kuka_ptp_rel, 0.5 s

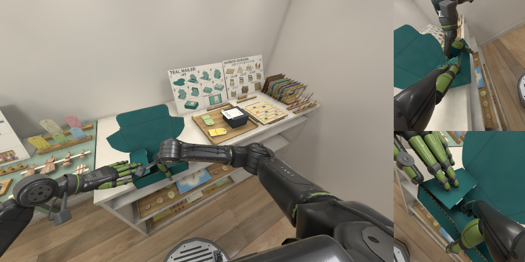R joints 58 14 -76 101 37 -82 52, 436 59 863, -11 -6 -99, 88 47 -12, 90, tips 15 -5 124, 21 99 125, 4 101 125, -13 99 121, -28 98 106. L joints 4 56 -9 122 77 -65 -26, 381 230 891, 7 -10 -99, -55 83 -12, 31, tips 55 -104 74, 27 -144 97, 5 -157 98, -17 -143 100, -40 -123 85. Torso joints 429. Base. Camera 101 -16 1403, 71 -16 -69, -22 -98 0

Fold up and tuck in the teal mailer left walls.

R: PTP_REL {A1 -1.44, A2 1.64, A3 1.92, A4 11.25, A5 -9.18, A6 -7.25, A7 17.31}
R: GRIP(28.6)
R: SET_thumb({thumb_x 2.2, thumb_y 45.7, thumb_z -4.1})
R: SET_index({index_x 0.0, index_y -24.4, index_z 0.4})
R: SET_middle({middle_x -0.6, middle_y -12.8, middle_z -1.3})
R: SET_ring({ring_x 0.0, ring_y -4.8, ring_z 0.0})
R: SET_little({little_x 0.7, little_y -3.9, little_z 1.7})
L: PTP_REL {A1 -0.32, A2 0.06, A3 0.17, A4 0.10, A5 0.00, A6 0.17, A7 -0.10}
L: GRIP(27.7)
L: SET_index({index_x 0.0, index_y -0.1, index_z -1.8})
L: SET_middle({middle_x -1.3, middle_y 3.7, middle_z 5.4})
L: SET_ring({ring_x -0.7, ring_y 1.3, ring_z 2.4})
